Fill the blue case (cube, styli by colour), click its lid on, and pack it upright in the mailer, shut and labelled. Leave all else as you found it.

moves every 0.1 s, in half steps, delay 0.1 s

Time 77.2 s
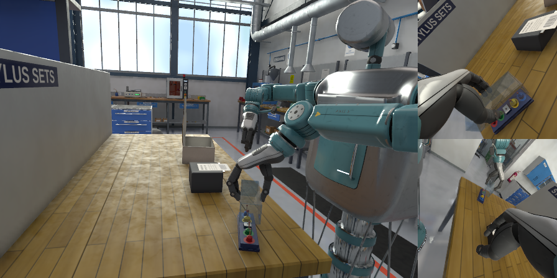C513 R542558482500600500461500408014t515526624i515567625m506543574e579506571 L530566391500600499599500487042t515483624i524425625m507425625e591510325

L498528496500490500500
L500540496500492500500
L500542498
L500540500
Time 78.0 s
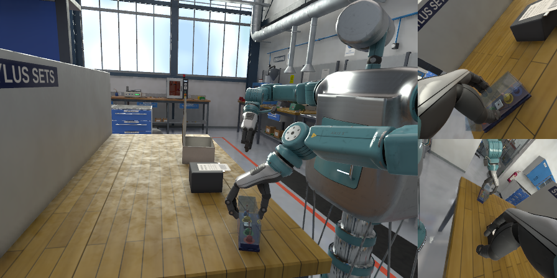C513 R542558482500600500461500408014t515526624i515567625m506543574e579506571 L529578390500600499600500492042t515483624i524425625m507425625e591517326

hold
hold
L500504500
L502510498
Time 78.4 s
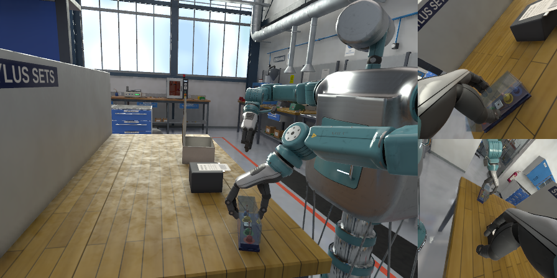C513 R542558482500600500461500408014t515526624i515567625m506543574e579506571 L529578390500600499600500492042t516483624i524425625m507425625e591517326

L502512498
L500512500
L500512500
hold
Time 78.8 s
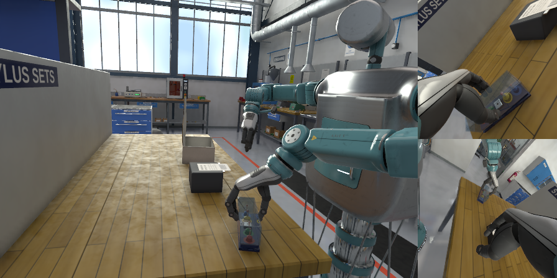C513 R542558483500600500461500408014t515526624i515567625m506543574e579506571 L529580390500600499600500492042t516482624i524425625m507425625e591518326

hold
hold
hold
hold
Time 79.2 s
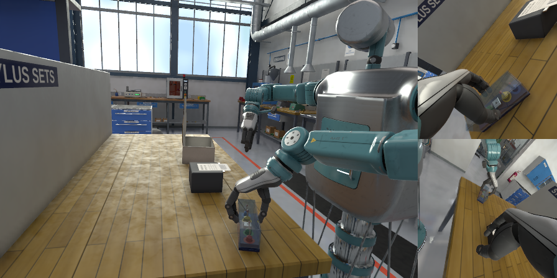C513 R542558482500600500461500408014t515526624i515567625m506543574e579506571 L529581390500600499600500492042t516483624i524425625m507425625e591518326

L500500500
hold
Lt502477495i499512498m499511497
L500506500t503464489i498518495m499517494
L500512500t504459486i498521495m499519493
L500516500t504458485i498522494m499520493
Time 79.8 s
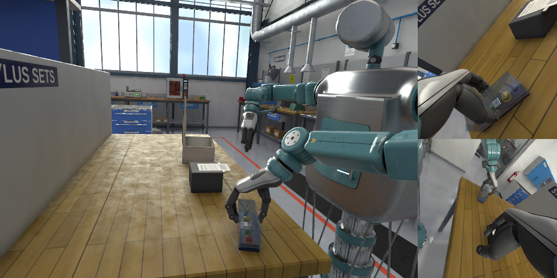C513 R542558482500600500461500408014t515526624i515567625m506543574e579506571 L529581390500600499600500492041t516482624i524426625m506426625e591519326

L500520500
L500524500
L500530500
L500536498
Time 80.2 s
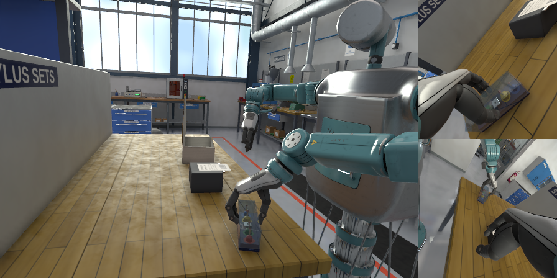C513 R542558483500600500461500408014t515526624i515567625m506543574e579506571 L529582390499600500600501492041t515483624i524427625m506427625e591520327

L502540498
hold
hold
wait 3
L502522498e498502502
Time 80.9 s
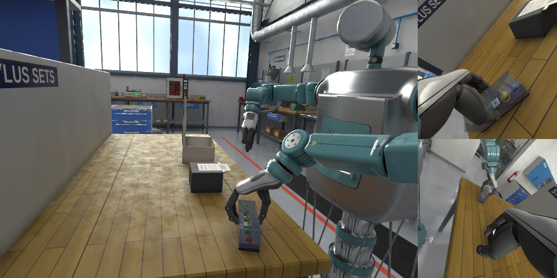C513 R542558483500600500461500408014t515526624i515567625m506543574e579506571 L529582390499600500600501492041t515483624i524428625m506427624e591520327

L502506498e500494498
L502486500e500488496
L502464500500500500500e501480494
L500432500e501464492
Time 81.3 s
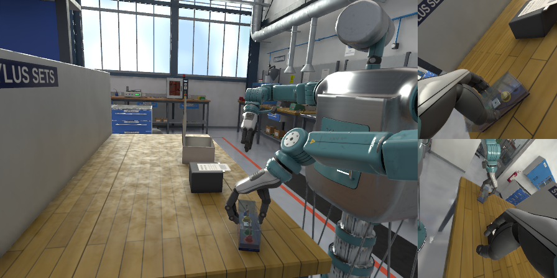C513 R541559482500600500461500408014t515526624i515567625m506543574e579506571 L529581390501600499600499492041t515483624i524427625m506427625e591517326

L500410500e501454492
L500398500e499450494
L500400500e501448492
L500418500e498458500
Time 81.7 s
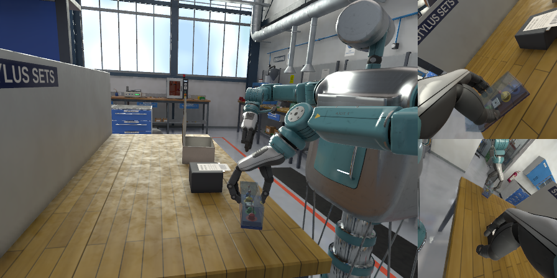C513 R542558482500600500461500408014t515526624i515567625m506543574e580506571 L529565390500600500600500492041t515483624i524427625m506427625e591510325

L500442502e500470498
L500470502
hold
hold
